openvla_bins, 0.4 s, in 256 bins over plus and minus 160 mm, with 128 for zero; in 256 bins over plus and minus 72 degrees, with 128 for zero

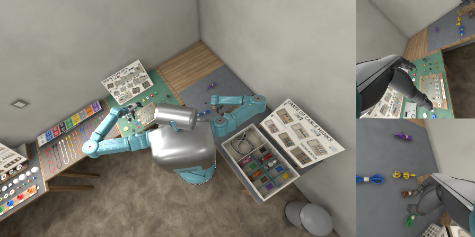R 349 -69 1402, 15 69 71, 56 -65 51, 18, tips 15 24 124, 15 70 125, 7 43 74. L -326 -53 1337, 17 37 91, -45 86 -26, 96, tips 15 12 123, 21 -106 124, 4 -106 125. Base. Camera 1450, -17 -37 -91

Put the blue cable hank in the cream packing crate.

65 108 162 143 100 82 47 128 128 128 128 128 128 128 128 128 128 128 128 128 128 128 255 128 128 128 128 128 128 128 128 128 128 128 128
